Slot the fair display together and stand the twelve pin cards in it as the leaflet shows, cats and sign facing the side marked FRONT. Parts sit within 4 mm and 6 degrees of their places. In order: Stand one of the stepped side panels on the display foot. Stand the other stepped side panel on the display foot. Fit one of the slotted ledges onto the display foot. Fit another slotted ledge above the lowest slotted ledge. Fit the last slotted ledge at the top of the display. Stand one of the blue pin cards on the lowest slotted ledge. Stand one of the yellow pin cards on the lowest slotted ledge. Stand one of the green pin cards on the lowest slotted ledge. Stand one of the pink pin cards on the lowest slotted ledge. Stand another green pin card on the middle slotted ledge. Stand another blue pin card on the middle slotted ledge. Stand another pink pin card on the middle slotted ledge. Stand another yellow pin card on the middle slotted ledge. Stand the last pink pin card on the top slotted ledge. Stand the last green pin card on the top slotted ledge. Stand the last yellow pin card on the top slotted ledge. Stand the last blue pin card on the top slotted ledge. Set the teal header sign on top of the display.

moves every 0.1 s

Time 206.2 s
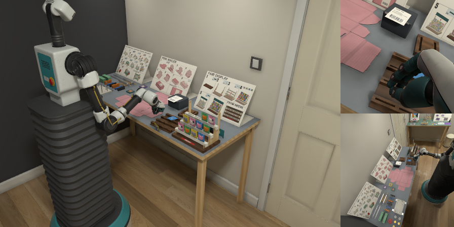C528 R476721678478594526565494575000t515544624i524552625m506552624r490542560l478540554e412694595

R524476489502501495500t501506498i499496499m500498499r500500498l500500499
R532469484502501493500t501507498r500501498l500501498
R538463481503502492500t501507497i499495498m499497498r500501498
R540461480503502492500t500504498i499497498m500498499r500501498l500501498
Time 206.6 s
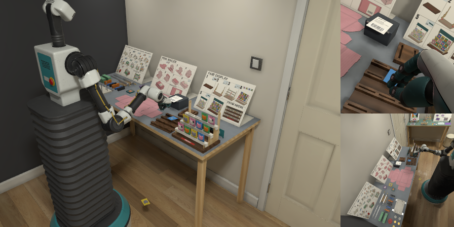C528 R489710672487595530566486574000t515544623i524552625m506552624r490542558l478541552e423690587

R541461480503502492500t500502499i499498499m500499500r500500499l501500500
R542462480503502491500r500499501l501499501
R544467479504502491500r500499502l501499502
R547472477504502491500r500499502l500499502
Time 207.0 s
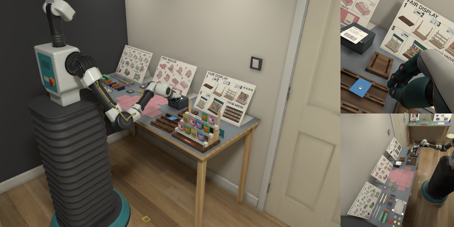C528 R507696664499594534566475571000t515543624i524552625m506552625r490542559l479540553e438680574

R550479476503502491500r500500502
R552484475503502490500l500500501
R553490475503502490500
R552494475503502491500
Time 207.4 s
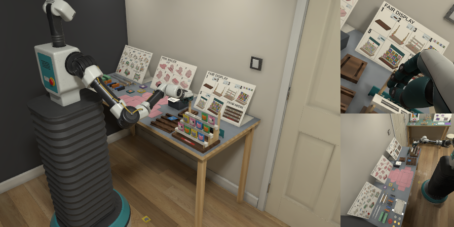C528 R527691654511592538563464569000t515543624i524552625m506552625r490542560l478540554e448669566

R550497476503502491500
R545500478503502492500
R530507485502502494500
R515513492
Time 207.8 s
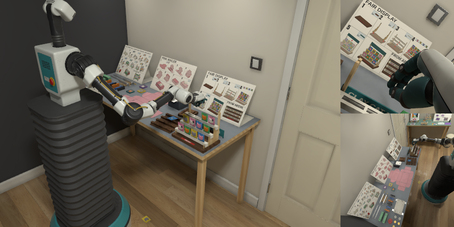C528 R543693647520589540561457566000t515543624i524552625m506552625r490542560l478540554e453664566

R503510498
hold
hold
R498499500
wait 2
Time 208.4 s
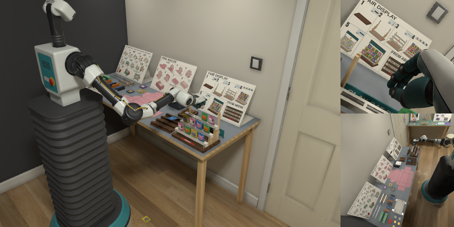C528 R544695646520589540561456566000t515543624i524552625m506552625r490542560l478540554e452665567

R498499500
hold
hold
hold
R499498501498499502500
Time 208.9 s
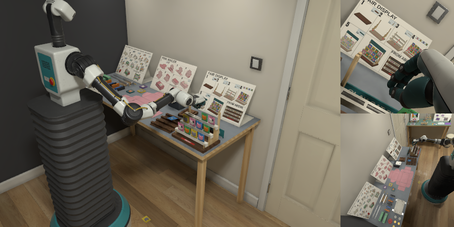C528 R544695646520589540561457566000t515543624i524552625m506552625r490542560l478540554e452666567

R500497501495499505500
R501495502492499509500
R501494503489498511500
R502494503487498512500
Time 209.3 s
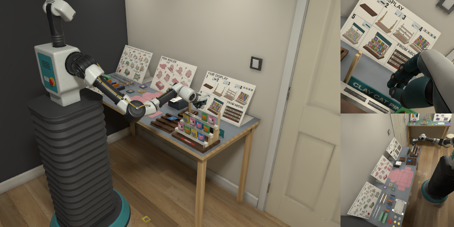C528 R544695646508595530564472571000t515543624i524552625m506552625r490542560l478540554e455665573

R501495503487498513500
R500495502489498510500
R499496502492498507500
hold
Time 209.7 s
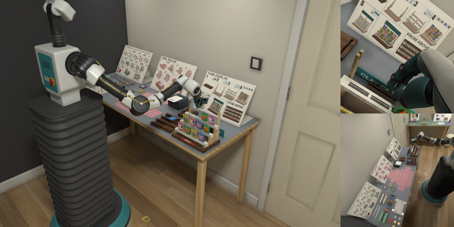C528 R544694647495598517565490575000t515543624i524552625m506552625r490542560l478540554e460662585

R499497500498500502500
hold
R499497499500500500500
hold
R498498500
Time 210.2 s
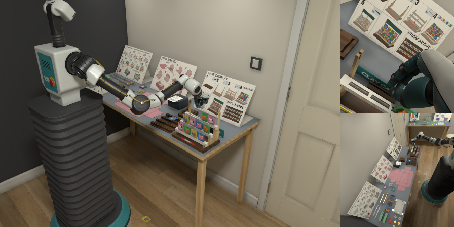C528 R545694647494598517565491576000t515543624i524552625m506552625r490542560l478540554e461662586

R499498499501498500500
R502499497503495500500
R503499495504494500500
R502500497
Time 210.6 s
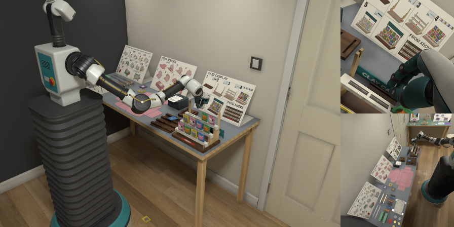C528 R546694646493598519561489578000t515543624i524552625m506552625r490542560l478540554e462660586

R499501499
R498503501
R497502501
R496500502
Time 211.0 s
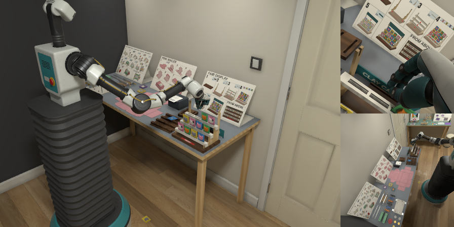C528 R546696646493598520560488579000t515543624i524552625m506552625r490542560l478540554e462660586

R496498502
R496498502
R498499501501499501500
R500501498504499504500
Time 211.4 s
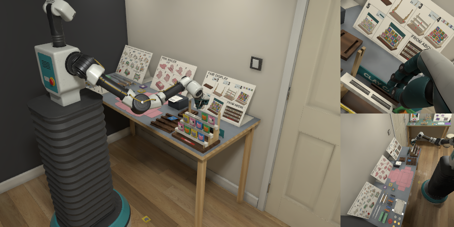C528 R545696646493598520560488579000t515543624i524552625m506552625r490542560l478540554e462660586

R502502496506500505500
R503503494506501505500
R502504496504500504500
R501504497503500503500
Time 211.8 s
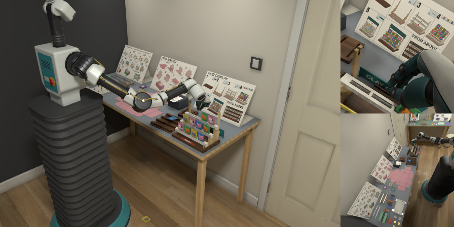C528 R546698645486595527561486578000t515543624i524552625m506552625r490542560l478540554e463658587

R499503498
hold
hold
hold
hold
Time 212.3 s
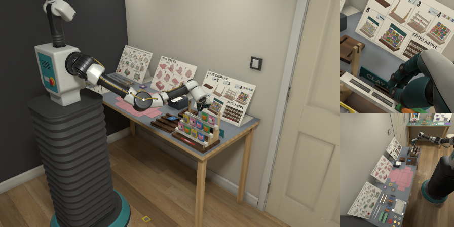C528 R547699645485595529561486578000t515543624i524552625m506552625r490542560l478540554e464658587

R499498500
R499494500
R498488500
R498483500
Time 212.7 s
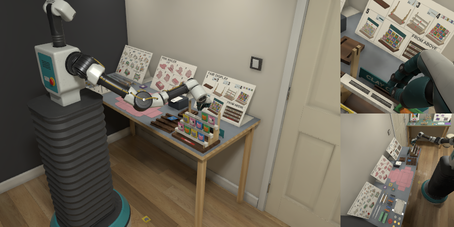C528 R547697645485595528561486578000t515543624i524552625m506552625r490542560l478540554e464657587

R497482500501500501500
R498485500502500502500
R498490500504500503500
R498496500504500503500
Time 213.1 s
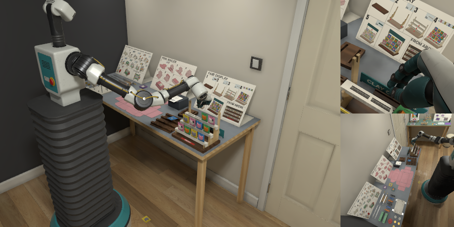C528 R547693645482593532561485578000t515543624i524552625m506552625r490542560l478540554e465656586

R498498500502500502500
hold
hold
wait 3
R497497499
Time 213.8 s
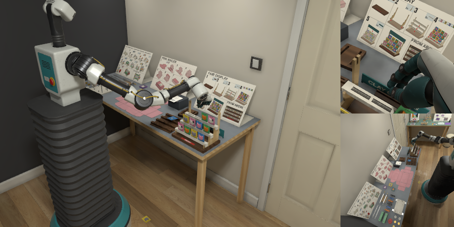C528 R546693645481593532562485577000t515543624i524552625m506552625r490542560l478540554e465655587

hold
hold
hold
R500497500496499501500
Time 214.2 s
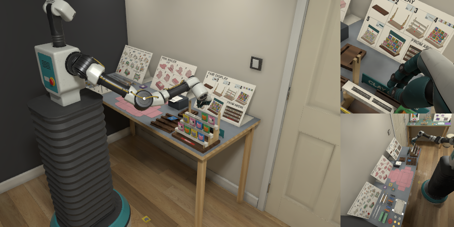C528 R546692645481593532562486577000t515543624i524552625m506552625r490542560l478540554e465655586

R501496501494498503500
R500497502495498502500
R498500502497498501500
R498502500
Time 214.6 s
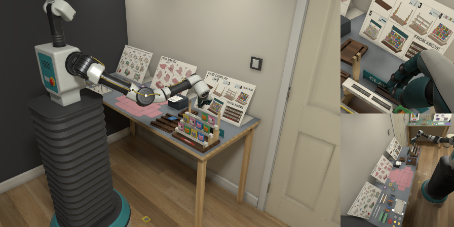C528 R547693645478594526560492580000t515543624i524552625m506552625r490542560l478540554e467653591

R498502500
R497501500
R496499502
R495498502
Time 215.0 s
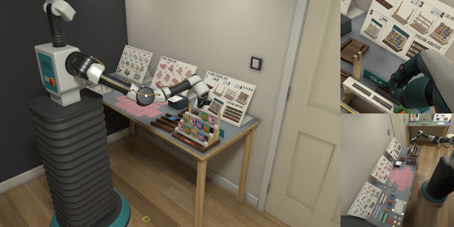C528 R547694645478594526560492580000t515543624i524552625m506552625r490542560l478540554e467653592

R496498502
R499500498503501503500
R502501496505500505500
R503503494506500506500
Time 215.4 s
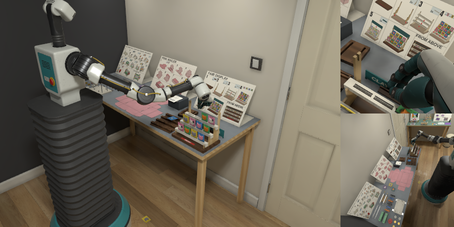C528 R547695645474592530560491579000t515543624i524552625m506552625r490542560l478540554e467651593

R502504496505500504500
R500505497504500503500
R499504497
R498501498501500501500
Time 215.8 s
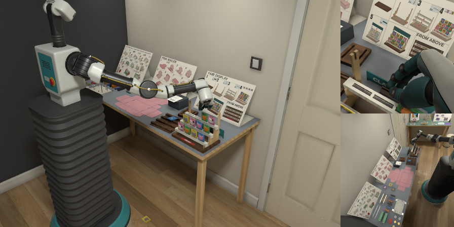C528 R548697644470589534560490579000t515543624i524552625m506552625r490542560l478540554e471645598

hold
hold
hold
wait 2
R496492500
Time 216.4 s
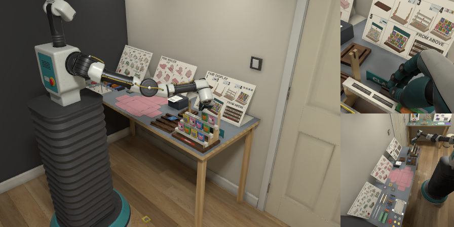C528 R548697644470589534561490579000t515543624i524552625m506552625r490542560l478540554e471643599

R496486500
R496481499
R496480499
R495483500500501498500
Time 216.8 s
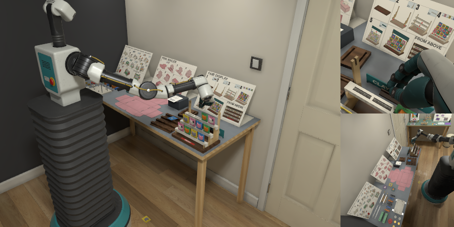C528 R548691644470589534561490579000t515543624i524552625m506552625r490542560l478540554e470646596

R493487502500502496500
R491492503500502494500
R491495504501502494500
hold
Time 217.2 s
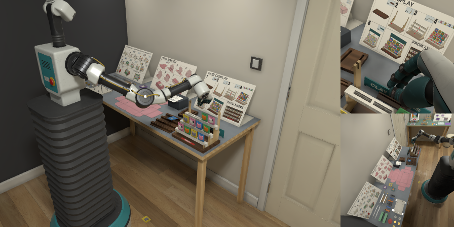C528 R546689645478591535562486577000t515543624i524552625m506552625r490542560l478540554e467653587

R496498501
hold
hold
hold
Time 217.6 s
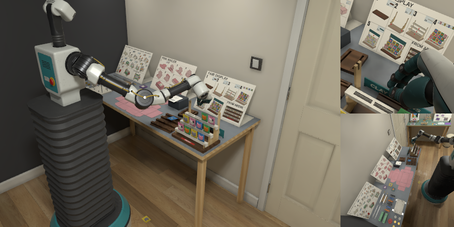C528 R546689645478591535562485577000t515543624i524552625m506552625r490542560l478540554e466654586

R497499502497499498500
R497501503494499496500
R497502504494499496500
R498503501
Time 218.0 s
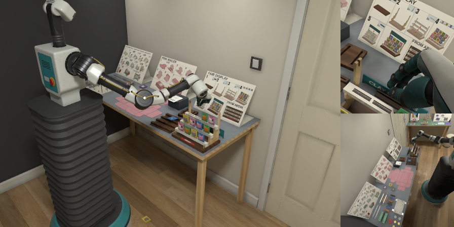C528 R546690646481594529561488579000t515543624i524552625m506552625r490542560l478540554e465655587

R498502501
R498502500
R497501501
R496499501
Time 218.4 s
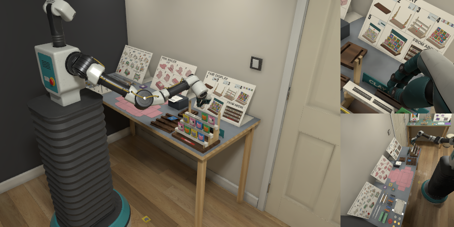C528 R546692646481594529561488579000t515543624i524552625m506552625r490542560l478540554e465655588

R495498502
hold
R500500499503500502500
R503501496505500505500
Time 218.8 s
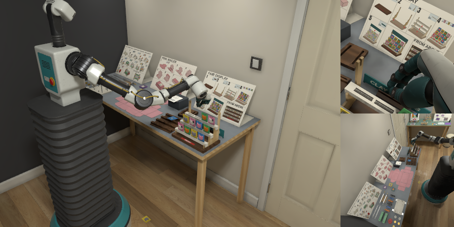C528 R545692646480593531561487578000t515543624i524552625m506552625r490542560l478540554e465655588

R503503495506500506500
R502504495505500505500
R501505496503500503500
R500504497502500502500
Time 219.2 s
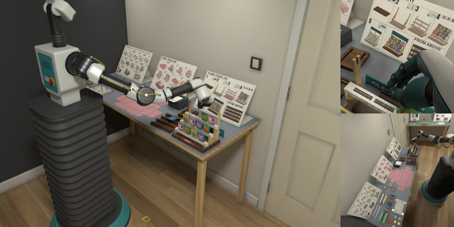C528 R547695645474589536562486578000t515543624i524552625m506552625r490542560l478540554e467651591

hold
R498499499
hold
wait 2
R497491499
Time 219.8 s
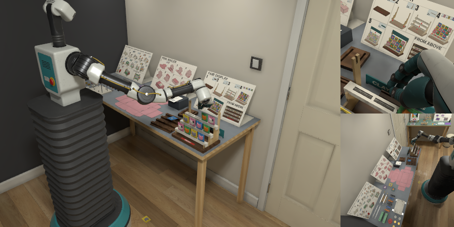C528 R547695645473589537562486578000t515543624i524552625m506552625r490542560l478540554e468650592

R497485499
R497481499499500499500
R496483501498500498500
R495488502496500495500
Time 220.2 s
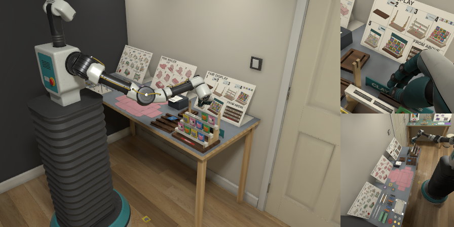C528 R547690645474590536561486578000t515543624i524552625m506552625r490542560l478540554e468651589

R494493502494501492500
R494497501494501492500
R495497501495501493500
R497497501
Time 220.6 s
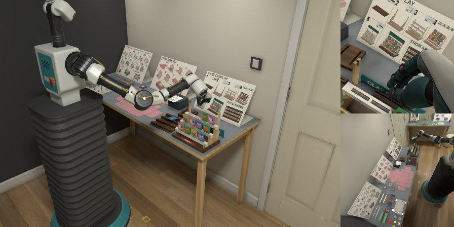C528 R546689645484594529561486578000t515543624i524552625m506552625r490542560l478540554e465655585

hold
hold
R497500502496499498500
R495502504493499496500
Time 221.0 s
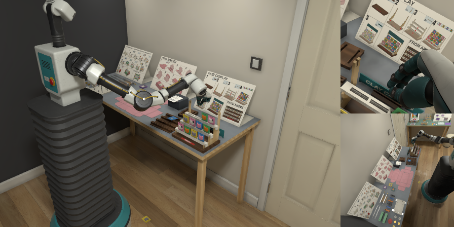C528 R546689645485595527561487578000t515543624i524552625m506552625r490542560l478540554e465656585

R495502504494499496500
R496502502
R498503500
R498503499
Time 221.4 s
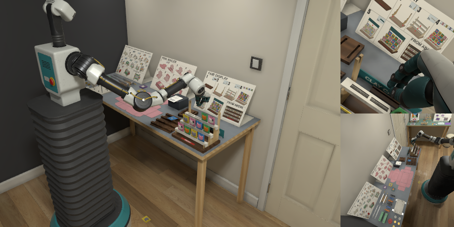C528 R545691646489597522560489580000t515543624i524552625m506552625r490542560l478540554e464657587

R497502500
R496499501
R496498502
R496498502
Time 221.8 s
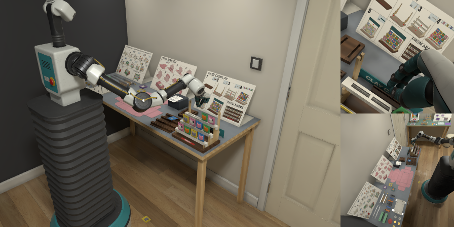C528 R545692646488597522560489579000t515543624i524552625m506552625r490542560l478540554e463658586

R499499499503500502500
R502501496505500505500
R504502494506500506500
R503504495505500505500
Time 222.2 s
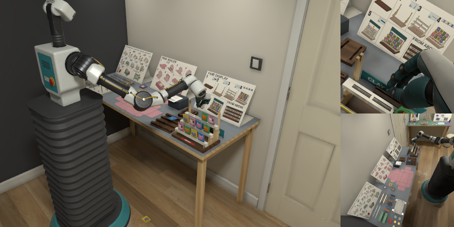C528 R545693646483595527560488579000t515543624i524552625m506552625r490542560l478540554e464656587

R502504496504500503500
R501504497
hold
R498500499500500500500
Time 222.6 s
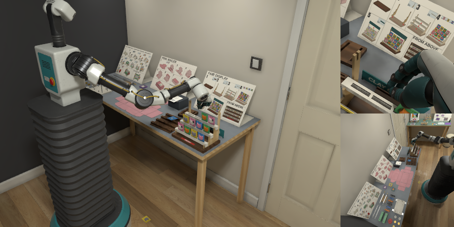C528 R547695645481593530561487579000t515543624i524552625m506552625r490542560l478540554e465655588

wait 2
R498498500
Rt500502500i499499500m500500499r500500501l500500501
R498497500t500497500i500503500m500504500r500500502l500500502
R498496500t500491501i500507500m500507501r499500503
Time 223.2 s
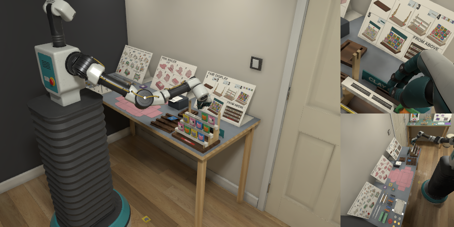C528 R547695645481593530561487579000t515542624i524554625m506554625r490542562l478540556e465655588

Rt500489501i501509500m500508501l500500502
Ri500506500r500500502
Rr500500502l500500502
hold
R498497500r500499501
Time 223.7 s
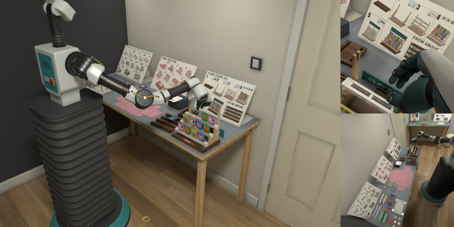C528 R547695645481593530561487579014t515532625i524561625m506561625r490542565l478540558e465655588

R497493500r500499501l501499501
R494488501499499500500
R489484503493499500500
R484484506486498500500
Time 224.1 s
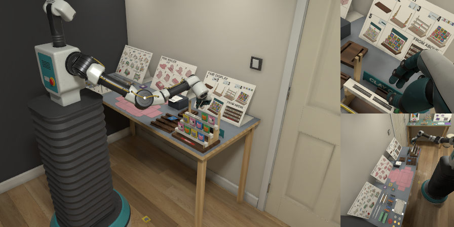C528 R545692645480594527560490579014t515532625i524561625m506561625r490541566l479539559e465655587

R479484510481498500500
R478485511480498500500
R476485511479498500500
R476485510479498500500
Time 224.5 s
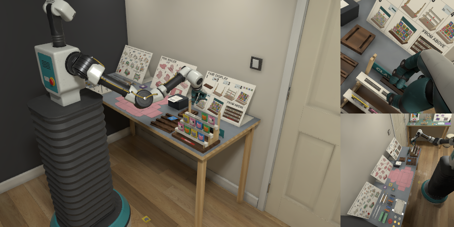C528 R538687648480598502558510581014t515532625i524561625m506561625r490541566l479539559e464658595

R477486509479498500500
R479487509481498501500
R483490507485498501500
R487492505489498500500
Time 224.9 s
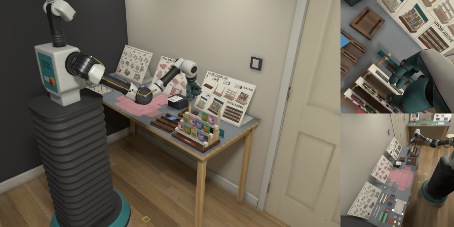C528 R530682650480595478556530577014t515532625i524561625m506561625r490541566l479539559e462658608

R493495502
R496496501497499500500
hold
hold
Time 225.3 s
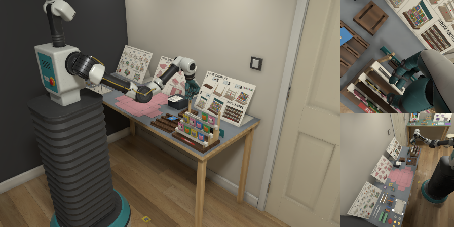C528 R529681650480594472555534576014t515532625i524561625m506561625r490541566l479539559e461658612

hold
R490499496500498500500
R480500490499496501500
R467502482498494501500
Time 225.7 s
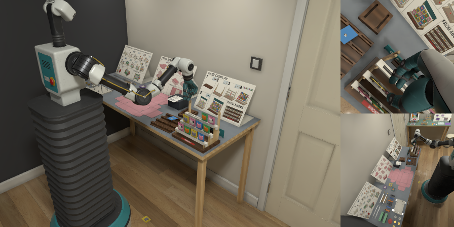C528 R524682648480594470552535578014t515532625i524561625m506561625r490541566l479539559e460660609

R457503476497492502500
R448504472496490502500
R445504470496489502500
R445504470496489503500
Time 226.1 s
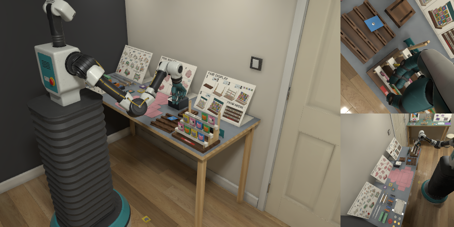C528 R506684637484592464541540582014t515532625i524561625m506561625r490541566l479539559e456668590

R445504470495488503500
R447504472496489503500
R450504474496490503500
R460503480497492503500
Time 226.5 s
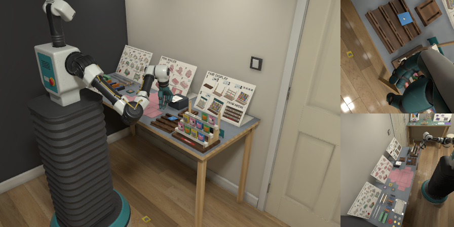C528 R487686626487589456528545584014t515532625i524561625m506561625r490541566l479539559e453662564

R471502487498494503500
R485500495
hold
R499499502
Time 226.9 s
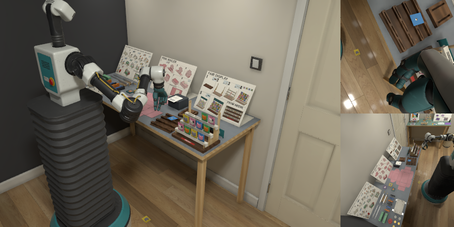C528 R481686624487588455524547585014t515532625i524561625m506561625r490541566l479539559e454652553

hold
hold
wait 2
R500499503
hold
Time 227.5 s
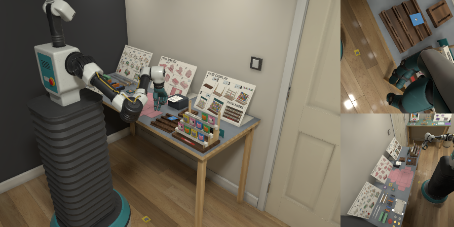C528 R481686624487588455524547585014t515532625i524561625m506561625r490541566l479539559e454652553

hold
R500499501
hold
hold
R497508499500501499500t500489500i500511500m500511500
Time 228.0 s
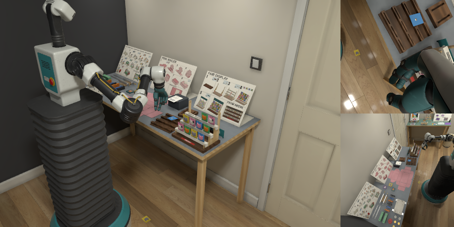C528 R482687624487588455524547585014t515532625i524561625m506561625r490541566l479539559e454653554

R496519498500502499500t500477500i500523500m500523500
R493535495501504500500t500468499i500533500m500528500
R491547494501506500500t500468499i500531500m500534500
R489556492502506499500t500477497
